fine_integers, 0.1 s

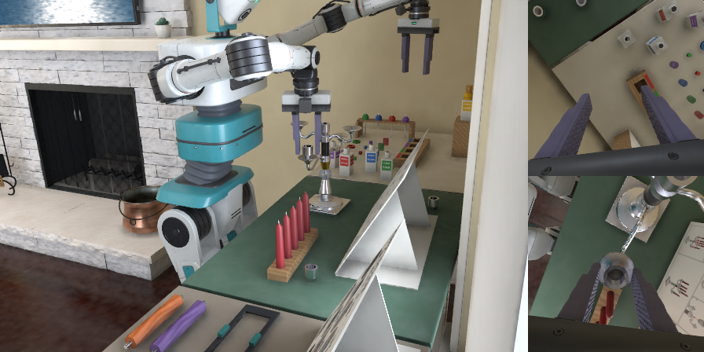R 329 -12 1005, -3 10 -99, 96 29 0, 43. L 520 480 1159, 0 0 -100, -92 39 0, 70. Base. Camera 857 -1291 1426, -44 83 -34, 89 45 -5
32893,-1176,100544,-18237,-24499,-915,4326,52021,47965,115927,17330,-26152,-26,6964,0,0,0

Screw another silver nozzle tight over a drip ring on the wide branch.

32865,-1081,100550,-18093,-25444,-168,4326,52035,47943,115915,17329,-26148,-16,6964,-11,-1,1
